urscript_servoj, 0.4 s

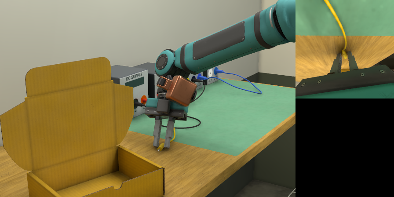R joints -3 -9 123 30 82 -123, 471 136 865, -24 47 -85, -89 -45 0, 20. Base. Camera -362 971 1340, 70 -66 -28, -69 -72 -2
servoj([-0.0438, -0.1546, 2.1490, 0.5186, 1.4296, -2.1464])
rq_move(208)
set_base([0.000, 0.000, 0.0000])

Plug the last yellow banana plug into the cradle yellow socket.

servoj([-0.0436, -0.1577, 2.1433, 0.5170, 1.4369, -2.1422])
rq_move(254)
